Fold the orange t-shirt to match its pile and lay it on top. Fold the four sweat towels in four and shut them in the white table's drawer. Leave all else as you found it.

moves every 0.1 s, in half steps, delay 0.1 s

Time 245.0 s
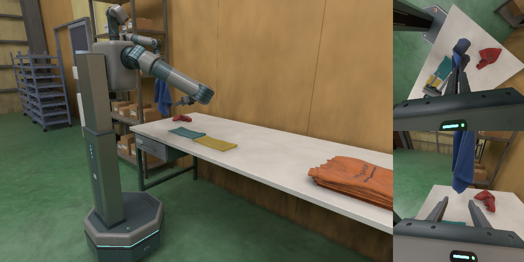C517 R463588701438542566573503568064e508548572 L429537739514598486504514599005e342458782

hold
hold
L497498500
hold
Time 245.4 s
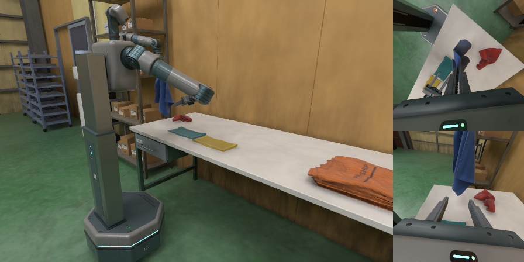C517 R463588701438542566573503568064e508548572 L428537740514598486504514599005e341458782

hold
hold
hold
hold
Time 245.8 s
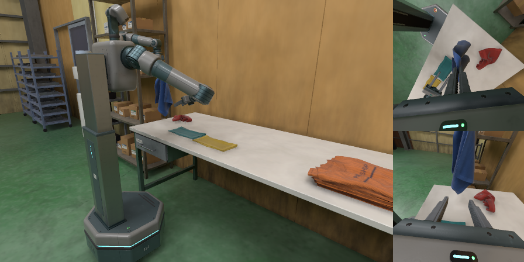C517 R463588701438542566573503568064e508548572 L428537740514598486504514599005e341458782

hold
hold
hold
hold
